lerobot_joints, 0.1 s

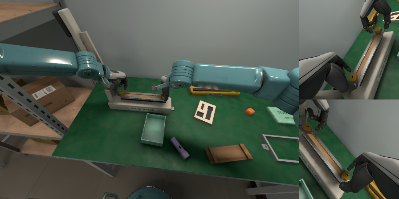R joints 93 25 -94 102 48 -73 76, 549 -49 109, 0 1 -100, 99 14 0, 27, tips 15 18 124, 15 76 126, 6 44 74. L joints 115 42 -122 102 69 -37 46, 564 166 112, 1 0 -100, -89 46 -1, 21, tips 15 -22 124, 15 -72 126, 6 -44 74. Torso joints 281. Base. Camera 157 4 513, 66 3 -75, 5 -100 0
{"right_j1.pos": 93.5, "right_j2.pos": 25.2, "right_j3.pos": -94.1, "right_j4.pos": 101.7, "right_j5.pos": 48.4, "right_j6.pos": -73.0, "right_j7.pos": 76.1, "right_grip.pos": 28, "right_thumb_x.pos": 15.1, "right_thumb_y.pos": 17.7, "right_thumb_z.pos": 124.3, "right_index_x.pos": 15.3, "right_index_y.pos": 75.5, "right_index_z.pos": 125.6, "right_middle_x.pos": 6.3, "right_middle_y.pos": 43.7, "right_middle_z.pos": 74.1, "left_j1.pos": 114.6, "left_j2.pos": 42.1, "left_j3.pos": -121.9, "left_j4.pos": 102.5, "left_j5.pos": 69.4, "left_j6.pos": -36.8, "left_j7.pos": 46.3, "left_grip.pos": 22, "left_thumb_x.pos": 15.4, "left_thumb_y.pos": -22.0, "left_thumb_z.pos": 124.0, "left_index_x.pos": 15.3, "left_index_y.pos": -72.2, "left_index_z.pos": 125.6, "left_middle_x.pos": 6.3, "left_middle_y.pos": -43.6, "left_middle_z.pos": 74.3, "t1.pos": 280.6, "forward.pos": 0.0, "left.pos": 0.0, "turn_left.pos": 0.0}

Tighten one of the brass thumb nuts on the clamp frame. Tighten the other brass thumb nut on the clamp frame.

{"right_j1.pos": 93.5, "right_j2.pos": 25.2, "right_j3.pos": -94.1, "right_j4.pos": 101.7, "right_j5.pos": 48.4, "right_j6.pos": -73.0, "right_j7.pos": 76.1, "right_grip.pos": 28, "right_thumb_x.pos": 14.9, "right_thumb_y.pos": 17.2, "right_thumb_z.pos": 124.3, "right_index_x.pos": 15.3, "right_index_y.pos": 75.3, "right_index_z.pos": 125.6, "right_middle_x.pos": 6.3, "right_middle_y.pos": 43.7, "right_middle_z.pos": 74.2, "left_j1.pos": 113.8, "left_j2.pos": 41.4, "left_j3.pos": -121.1, "left_j4.pos": 103.4, "left_j5.pos": 65.5, "left_j6.pos": -40.2, "left_j7.pos": 54.4, "left_grip.pos": 21, "left_thumb_x.pos": 15.3, "left_thumb_y.pos": -22.2, "left_thumb_z.pos": 123.9, "left_index_x.pos": 15.3, "left_index_y.pos": -72.1, "left_index_z.pos": 125.7, "left_middle_x.pos": 6.2, "left_middle_y.pos": -43.8, "left_middle_z.pos": 74.6, "t1.pos": 280.6, "forward.pos": 0.2, "left.pos": 0.1, "turn_left.pos": 0.0}
